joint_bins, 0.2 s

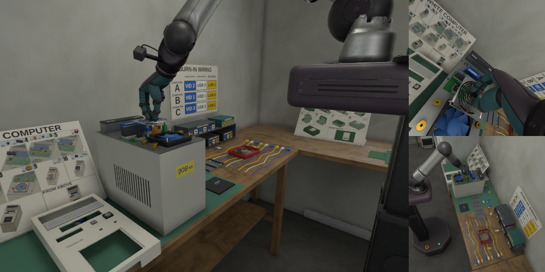R joints -3 45 34 111 74 -38 -64, 521 211 307, 1 -2 -100, 100 1 1, 10, tips 16 34 125, 24 59 125, 6 59 125, -10 43 56, -22 42 51. Torso joints 892. Base. Camera -26 614 422, 63 -73 -26, -76 -65 0

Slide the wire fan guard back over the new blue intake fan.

125 126 133 146 116 116 150 0 128 129 128 128 128 128 128 128 128 128 128 128 128 128 128 129 128 128 128
